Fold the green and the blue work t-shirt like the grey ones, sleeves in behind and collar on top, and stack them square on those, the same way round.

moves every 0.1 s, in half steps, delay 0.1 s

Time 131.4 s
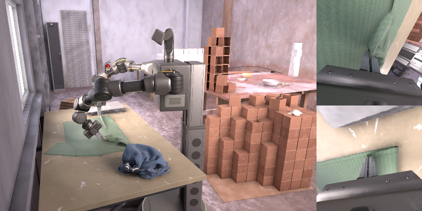C516 R381659736499600500592501539002e430558758 L417659611559577525571436529004e429570573

R498506512 L494500498
R497510508 L496502499
R499512504 L496502499
R499510504 L497502497
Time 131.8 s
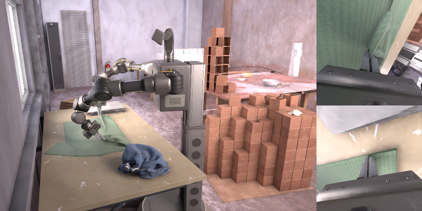C516 R380660738499600500592501539002e430560758 L416660610559577525571436529004e429570574

hold
hold
hold
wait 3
R501502498501500498510 L498500499498500506510
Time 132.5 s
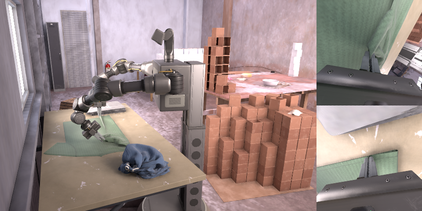C516 R380661739499600500592501539002e430560758 L415660610559577525571436529004e429570574

R499504497501500498523 L497500501493498515521
R497502497 L495500503491498520500
R495500496 L492498504490500524507
R491500497 L488500504492504525500
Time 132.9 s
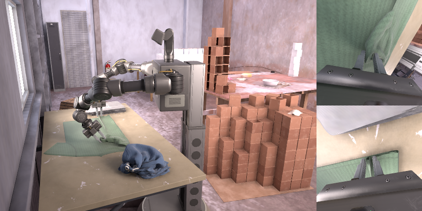C516 R379662738500600500592500539025e429561756 L414660610550584521577446533027e428567567

R489500496 L484502505494508523503
R487500494 L480502504497510522500
R485500493 L478502503497512522500
R485498493 L475504505496516524500
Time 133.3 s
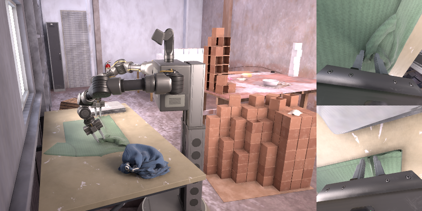C516 R377662737500600500592500539025e427561754 L411660611535592515587462530030e428563566

R485496493 L471504505496520524500
R485496493 L469502505496522524500
R483496494500500500503 L466502506496522524500
R484484492 L465502503495518522500
